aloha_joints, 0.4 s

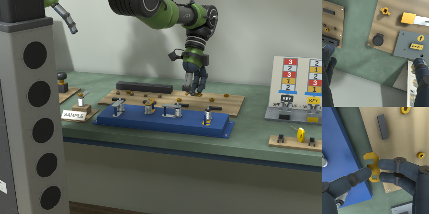R joints -7 -1 79 -4 -112 -8, 394 -187 58, 10 3 -99, 97 23 11, 9, tips 0 -14 128, 12 12 130, -12 12 131. L joints 14 -30 130 -31 -110 -77, 244 297 215, 8 -12 -99, -57 81 -15, 126, tips 0 75 145, 12 -74 147, -12 -74 147. Torso joints 833. Base. Camera -737 -1037 552, 70 62 -35, 65 -76 -1
[0.240, -0.521, 2.270, -0.546, -1.915, -1.348, 1.00, 0.000, 0.075, 0.145, 0.012, -0.074, 0.147, -0.012, -0.074, 0.147, -0.117, -0.012, 1.386, -0.064, -1.962, -0.131, 0.07, 0.000, -0.014, 0.128, 0.012, 0.012, 0.130, -0.012, 0.012, 0.131, 0.833, 0.000, 0.000, 0.000]

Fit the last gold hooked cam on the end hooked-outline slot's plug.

[0.240, -0.521, 2.270, -0.546, -1.915, -1.347, 1.00, 0.000, 0.075, 0.145, 0.012, -0.074, 0.147, -0.012, -0.074, 0.147, -0.123, -0.141, 1.546, -0.454, -1.840, -0.828, 0.00, 0.000, -0.008, 0.125, 0.012, 0.008, 0.128, -0.012, 0.009, 0.129, 0.833, 0.000, 0.000, 0.000]
